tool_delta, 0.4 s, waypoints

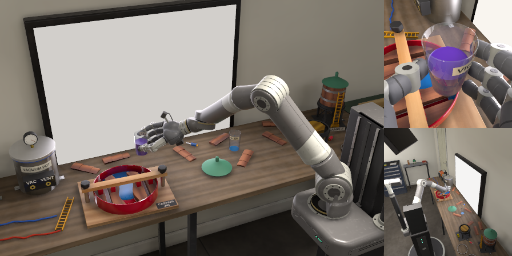R -193 1017 1581, -90 43 4, 5 0 100, 49, tips 0 -36 176, 30 35 178, 0 36 178, -30 32 177. Base. Camera 1226, 0 51 86, 100 -1 0

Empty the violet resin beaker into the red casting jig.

R494506581498501500485t500509498i500494499m500494499r500498500 B500500500
